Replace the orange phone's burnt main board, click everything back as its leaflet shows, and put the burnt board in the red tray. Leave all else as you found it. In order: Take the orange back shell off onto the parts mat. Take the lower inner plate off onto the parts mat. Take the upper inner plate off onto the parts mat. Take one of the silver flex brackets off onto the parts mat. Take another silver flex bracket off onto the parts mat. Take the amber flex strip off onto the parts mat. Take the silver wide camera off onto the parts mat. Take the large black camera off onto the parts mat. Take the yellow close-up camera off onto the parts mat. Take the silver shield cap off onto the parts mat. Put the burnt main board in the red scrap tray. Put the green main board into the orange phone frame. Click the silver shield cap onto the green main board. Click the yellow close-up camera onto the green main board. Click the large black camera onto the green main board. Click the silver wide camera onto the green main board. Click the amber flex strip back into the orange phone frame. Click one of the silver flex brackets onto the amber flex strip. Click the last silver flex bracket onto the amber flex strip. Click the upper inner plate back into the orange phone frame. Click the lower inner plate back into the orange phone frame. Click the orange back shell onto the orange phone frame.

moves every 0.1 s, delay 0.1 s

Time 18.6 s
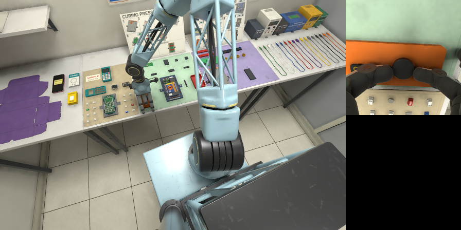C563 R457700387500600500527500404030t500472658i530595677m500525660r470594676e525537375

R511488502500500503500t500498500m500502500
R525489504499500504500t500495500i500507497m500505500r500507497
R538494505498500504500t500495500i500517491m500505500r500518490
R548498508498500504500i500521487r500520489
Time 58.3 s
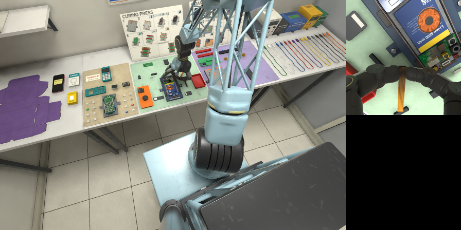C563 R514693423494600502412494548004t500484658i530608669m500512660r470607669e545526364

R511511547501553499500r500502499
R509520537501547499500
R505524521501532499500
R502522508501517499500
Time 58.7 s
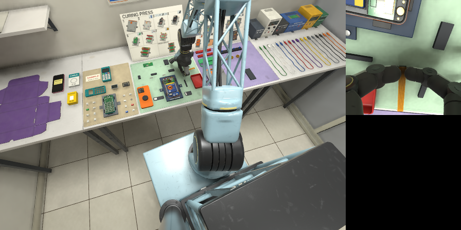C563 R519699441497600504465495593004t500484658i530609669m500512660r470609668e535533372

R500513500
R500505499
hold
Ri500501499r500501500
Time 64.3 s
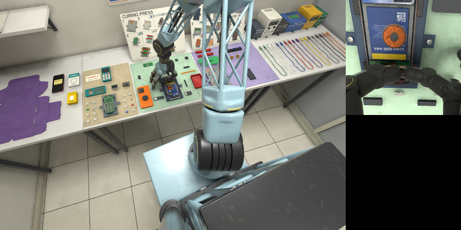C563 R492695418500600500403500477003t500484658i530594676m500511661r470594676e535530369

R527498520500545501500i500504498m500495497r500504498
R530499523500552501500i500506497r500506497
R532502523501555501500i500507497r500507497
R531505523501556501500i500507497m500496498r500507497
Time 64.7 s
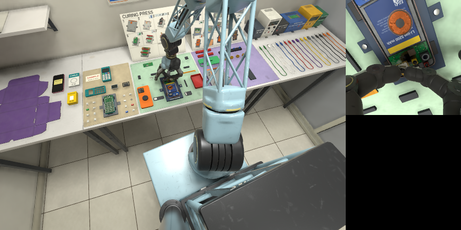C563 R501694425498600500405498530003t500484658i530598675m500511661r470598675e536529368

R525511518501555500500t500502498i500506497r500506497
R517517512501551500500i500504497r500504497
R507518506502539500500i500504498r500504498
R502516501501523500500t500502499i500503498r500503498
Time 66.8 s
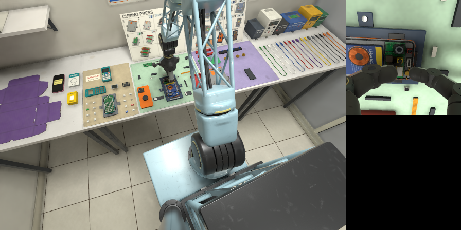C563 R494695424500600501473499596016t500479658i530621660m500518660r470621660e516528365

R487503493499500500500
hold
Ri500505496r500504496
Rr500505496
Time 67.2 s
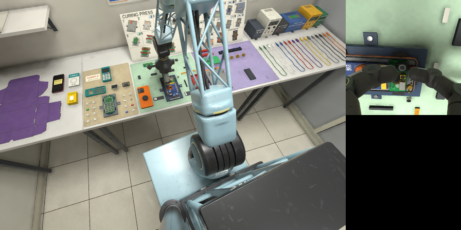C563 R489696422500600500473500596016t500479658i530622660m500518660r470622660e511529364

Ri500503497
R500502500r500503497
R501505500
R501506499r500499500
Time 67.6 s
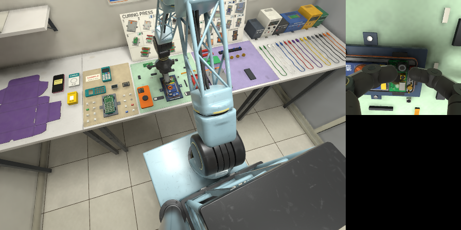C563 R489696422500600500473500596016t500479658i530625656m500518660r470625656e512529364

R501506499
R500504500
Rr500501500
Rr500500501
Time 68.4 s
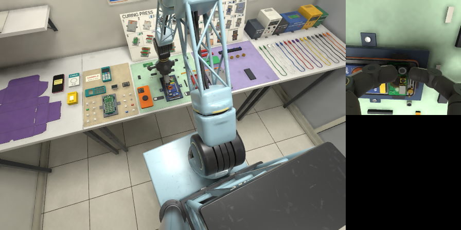C563 R489698422500600500472500596016t500479658i530625656m500518660r470624658e511530365

Rt500505500
Rt500504500m500495500
Rt500499500m500495500
R500500500m500499500
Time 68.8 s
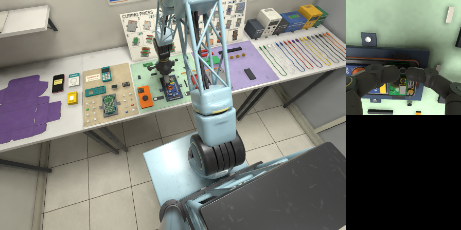C563 R489698422500600500472500596007t500482658i530625656m500513660r470623659e511530365

Rt500502498i500498502m500497498r500501499
Rt500505497i500493506m500494496r500497502
Rt500507496i500493506m500490494r500493506
Rt500506497i500492506r500491507
Rt500507497i500492506r500493505
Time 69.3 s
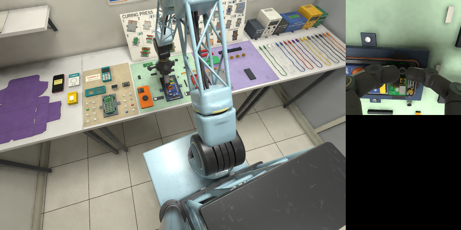C563 R489698422500600500472500596007t500482658i530620661m500513660r470617663e511530365

R500499500i500492506r500494504
R500498500i500492505m500489494r500494504
R500496500i500492505r500493504
R500495500i500492505
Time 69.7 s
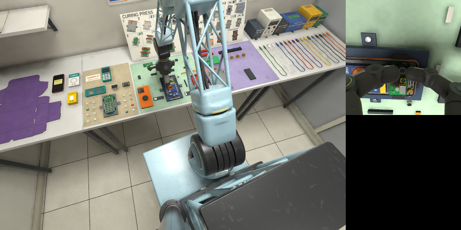C563 R489698422500600500472500596007t500483658i530610668m500513660r470609669e511530365

R500495500i500492505r500495503
R500496500i500492505r500495503
hold
R500499500
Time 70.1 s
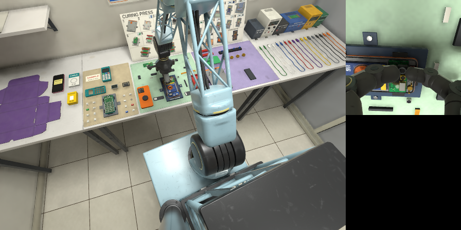C563 R489696422500600500472500596007t500482658i530601674m500513660r470602673e512529364

hold
hold
R499496506500486500500t500505497i500501499m500492496
R496494514501471501500m500493497
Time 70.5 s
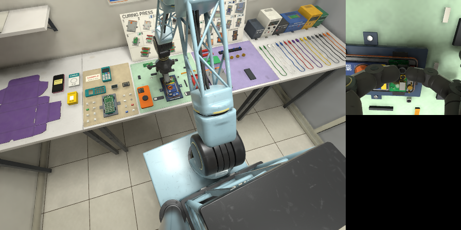C563 R489695422500600500467500594007t500482658i530598676m500513660r470600675e513529364

R493494525501460501500t500504497i500500499m500494497
R491498532501456501500t500503498i500499500m500495498r500501499
R488499539501454501500m500496498r500502499
R488500541501453502500i500503499r500503498
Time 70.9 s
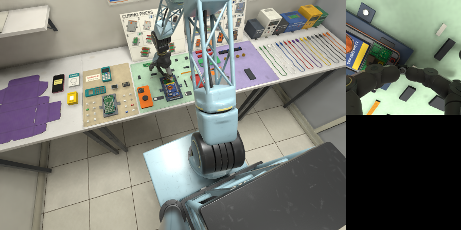C563 R486694432499600501424498565007t500483658i530597675m500513660r470600674e519531369

R488502542500452502500i500505497
R489506540500453502500i500506497m500497498r500503498
R491514531501457502500t500502499i500506497r500504497
R494520520501462502500i500505497r500504497
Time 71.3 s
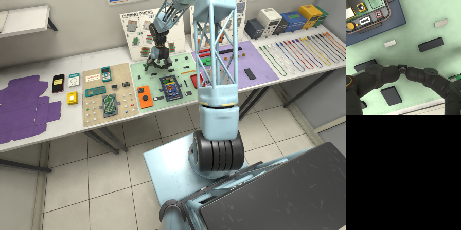C563 R481695449496600499400496505007t500483658i530603672m500513660r470603672e529543380

R497520509501474501500i500504498r500504498
R498516503501486501500i500503498m500497499r500503498e509515510
R499508499r500502499e505507505
Ri500501499r500502499
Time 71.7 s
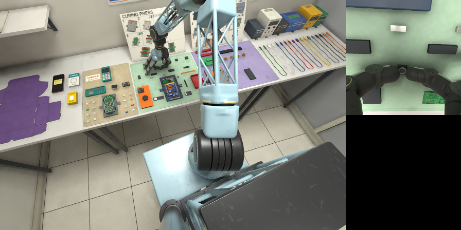C563 R480702452495600498404495472007t500483658i530608670m500513660r470608670e534552387

Ri500501499
R500500500500500500500i500501499
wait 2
R500501500t500501499m500498499
Rt500500501m500499500
Rt500499500m500501500
R500498499
R501491499t500498500m500502500
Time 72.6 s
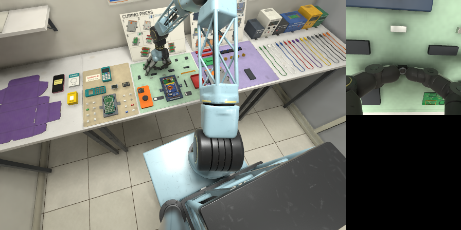C563 R480703452495600499404495472008t500482658i530609668m500513660r470610669e535553388

R502484496500500499500t500497500i500502499m500504500r500503498
R507482485i500509494m500504500r500508494
R513485471500500498500i500511492r500511492
R519491461i500510492r500510492
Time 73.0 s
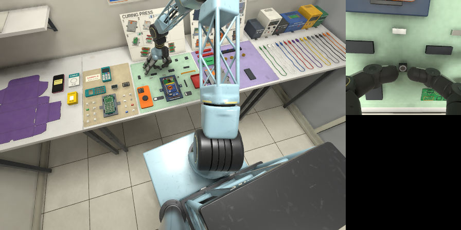C563 R481698450496600499404496472014t500480658i530613666m500517660r470613667e535549385

R520496457501500498500i500507494r500507494
R520500457
R518499460i500503498r500505496
R515499468499500499500
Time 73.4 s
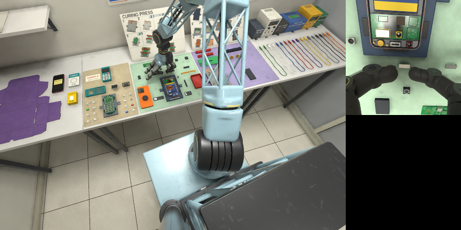C563 R488696433498600500404498472015t500479658i530623658m500518660r470621661e536537376

R511500477499500498500r500503497
R505501488
hold
R500499500
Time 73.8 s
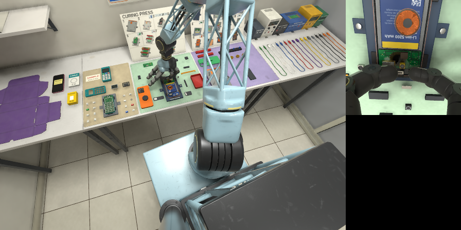C563 R493696423500600500404500472016t500479658i530625657m500518660r470624657e537532371

R500499500500500500500
hold
R500500500
R500502500t500501499m500498499
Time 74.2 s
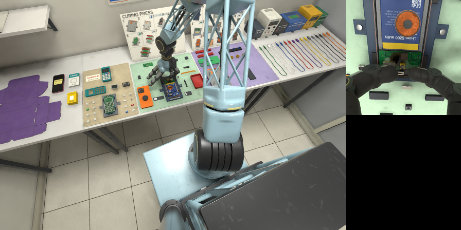C563 R493696423500600500404500472016t500479658i530625657m500518660r470624657e536532371

R500505500t500503499i500498501m500495498r500497502
R500507500t500501500i500499500m500499500r500501500
R500507500t500503499i500498501m500495498r500498502
R500504500t500501501i500502498m500501501r500502499
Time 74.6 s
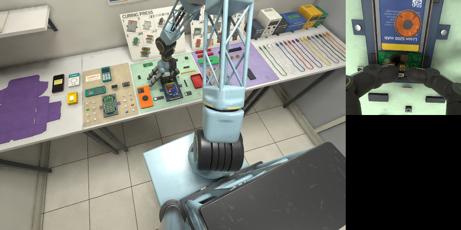C563 R493698423500600500404500472011t500481657i530623658m500515659r470623658e536534372

R500502500
hold
hold
Rt500502500m500498500
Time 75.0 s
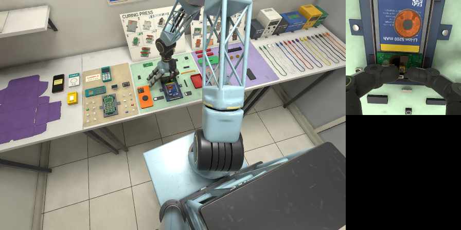C563 R493698423500600500404500472011t500482658i530624657m500516660r470625657e536534373

Rt500505500m500495500
hold
Rt500504500m500495500
Rt500499500m500495500
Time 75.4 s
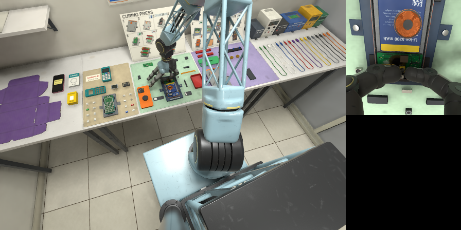C563 R493698423500600500404500472003t500485658i530624657m500512660r470625657e536534373

Rt500500499m500499499
Rt500502498i500498502m500497497r500498501
R500499500t500505498i500496504m500494496r500495505
R500497500t500506497i500493506m500492495r500493506
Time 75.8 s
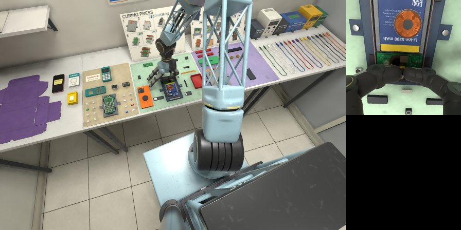C563 R493698423500600500404500472002t500485657i530624658m500510660r470623658e535534373

R500496500i500492506r500492506
R500496500t500506497i500492506m500491496r500492506
R500496500i500492506r500492506
R500495500i500492505m500491495r500492505
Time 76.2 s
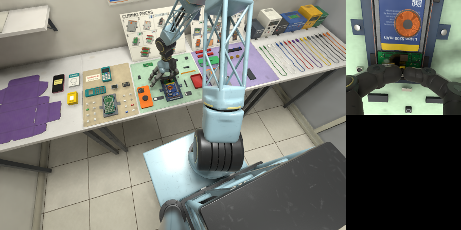C563 R493697423500600500404500472001t500485658i530614665m500510660r470614666e536533372

Ri500492505r500492505
R500498500i500492505r500492505
Ri500492505r500492505
Ri500492504r500493504
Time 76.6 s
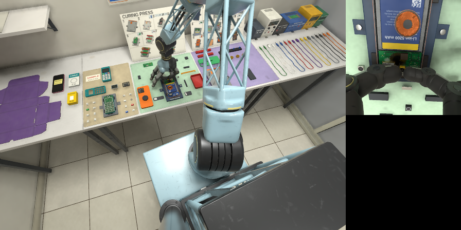C563 R493696423500600500404500472001t500485658i530605671m500510660r470604672e536532371

Ri500492504r500496502
R502498504t500505497i500494503m500493496
R505495512500500501500t500504498m500494497r500498500
R509494524m500495497
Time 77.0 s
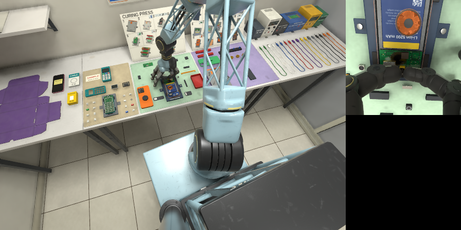C563 R494695425500600500404500472001t500485658i530595676m500510660r470598675e538532372

R514496535499500501500t500503498i500501499m500496498
R517499543499500501500i500504498r500502499
R518500546500500502500i500506497m500497498r500504498
R518501547500500502500i500507497r500506497
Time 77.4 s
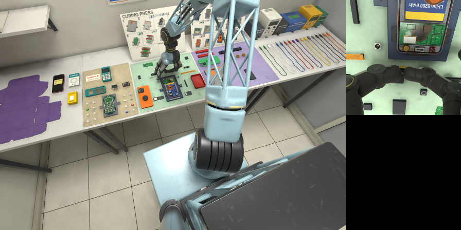C563 R499694439498600499404498472001t500485658i530597675m500510660r470598675e543537375

R519501548i500506497r500506497
R517508543500500501500t500502499i500506497r500506497
R513516535500500502500i500505497r500505497
R508521522r500504498
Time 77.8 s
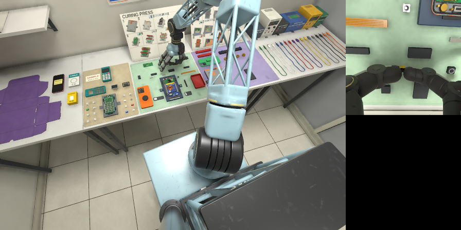C563 R506696457496600498404496472001t500485658i530605671m500510660r470605671e550547382

R504521510i500503498r500503498
R500514502501500501500m500497499
R499507499i500502499r500501499
Rr500501499
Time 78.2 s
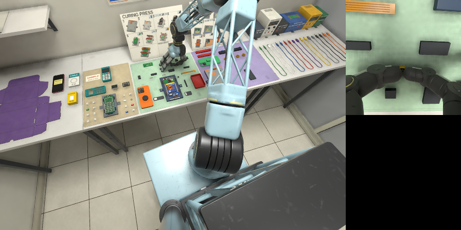C563 R508703461494600498404494472002t500485658i530608669m500510660r470608669e552555388

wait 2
R500501500t500501499m500499499
Rt500501500m500499500
R500500500t500499500m500501500
R500498500
R500490498500500499500t500498500m500502500
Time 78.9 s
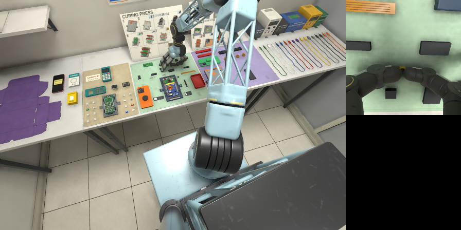C563 R508703461494600498404494472002t500485658i530610669m500511660r470609668e552555388

R498482494t500497500i500504497m500504500r500504498
R494480479501500499500t500494500i500509493m500507500r500509494
R491486464501500498500t500494500i500511491m500507500r500511492
R489492452t500496500i500510492r500510493
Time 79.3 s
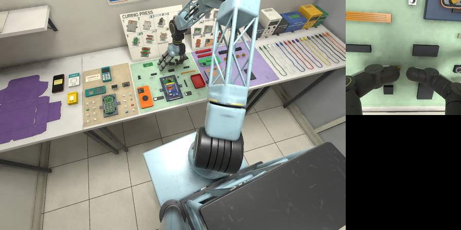C563 R506697455495600499404495472011t500481658i530615664m500516660r470615665e551549384

R487496448500500498500i500507495r500507494
R488499447500500498500i500504497
R488500450500500498500r500502498
R490500460
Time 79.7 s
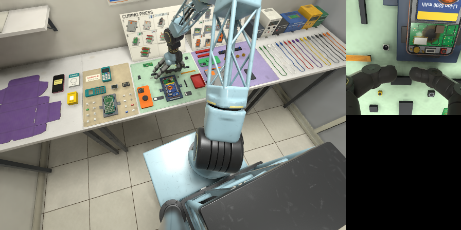C563 R501696435498600500404498472017t500478658i530624658m500519660r470623658e545537376

R493500472499500499500i500501499
R496500485499500499500
hold
hold
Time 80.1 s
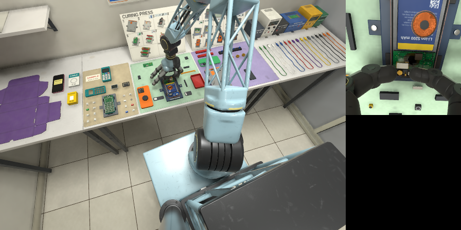C563 R499696425500600500404500473018t500478658i530625657m500519660r470624657e540532371

hold
R500504500
R500507499
R500509500
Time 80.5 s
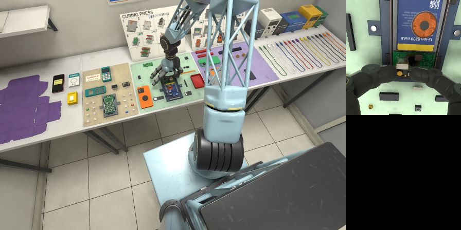C563 R499697425500600500404500473018t500478658i530625657m500519660r470624657e539532371

R500507500
R500505500
hold
hold
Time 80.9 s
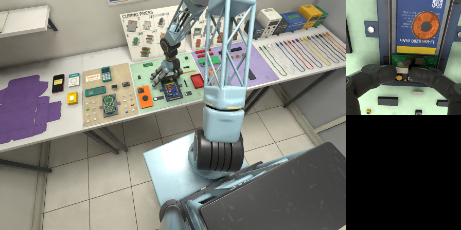C563 R499699425500600500404500473018t500478658i530625657m500519660r470624657e539534373

hold
Rt500504500m500497500
Rt500505500m500495500
R500500500t500501500
Rt500499499m500495500
Rt500501499m500499499
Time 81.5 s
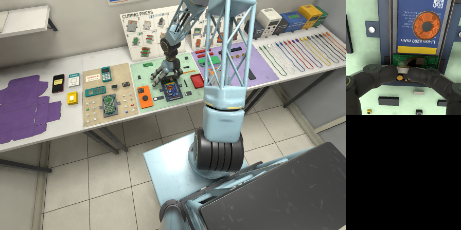C563 R499699425500600500404500473013t500480658i530625657m500516660r470624657e539534373

Rt500504498i500497503m500496498r500497503
Rt500507497i500493506m500494496r500493506
Ri500493506m500493496r500493506
R500499500t500507497i500492506m500492496r500492506
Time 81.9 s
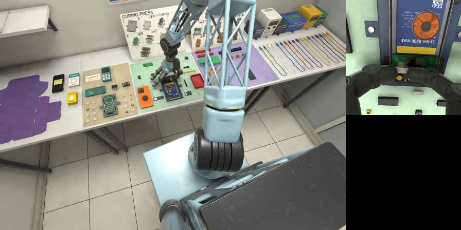C563 R499699425500600500404500473013t500479658i530622659m500515660r470621660e539534373

R500498500i500492506r500492506
R500497500i500492506r500492506
R500496500i500492505r500492505
R500497500i500492505r500492505
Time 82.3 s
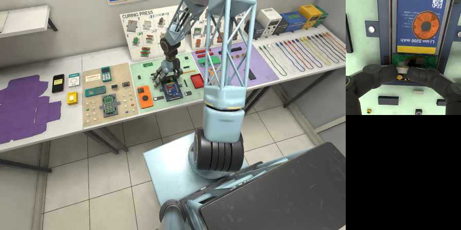C563 R499698425500600500404500473012t500479659i530612667m500515660r470612667e539534373

R500498500i500492505r500492505
Rt500507497i500492505m500491496r500492505
hold
R500499500t500504498i500498501m500494497r500498501
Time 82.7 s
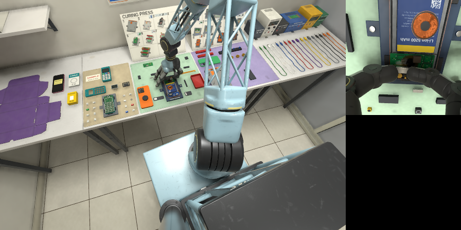C563 R499698425500600500404500473012t500480658i530603673m500515660r470602673e539533372

R500495500t500501499i500503498m500498499r500503498
R500493500t500499500i500504497m500500499
Rm500501500r500503498
Rt500498500i500502499r500502499
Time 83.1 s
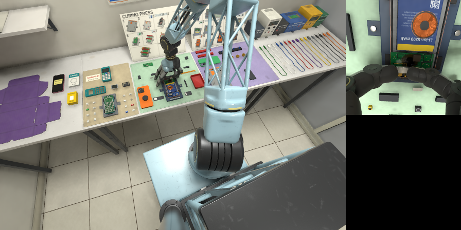C563 R499696425500600500404500473012t500480659i530602673m500515660r470602673e539532371

R500500500t500497500i500505498m500503500r500505497
Rt500498500i500512492m500504500r500513492
Ri500513491m500503500r500515490
R499502501t500500499i500511492r500513490
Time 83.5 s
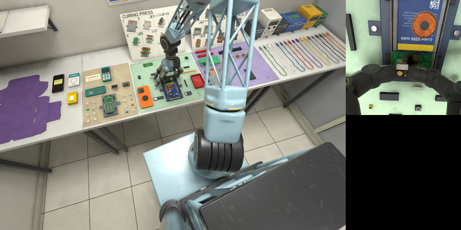C563 R499696425500600500404500473017t500478659i530609669m500518660r470609669e540532371

R499505502i500510492
R499507503r500505496
R500507502i500504497
Ri500503497
